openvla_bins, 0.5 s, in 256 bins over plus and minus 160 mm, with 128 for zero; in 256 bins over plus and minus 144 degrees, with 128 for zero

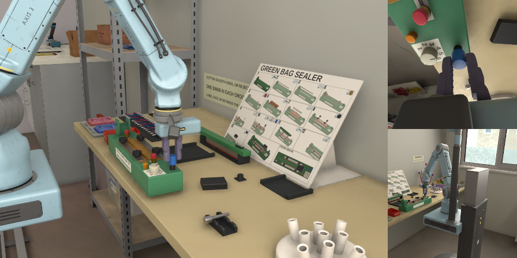R -61 65 938, 0 96 28, 91 -11 39, 18. Base. Camera 417, 0 -96 -28

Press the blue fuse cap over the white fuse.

128 130 129 128 128 128 0 128 128 128
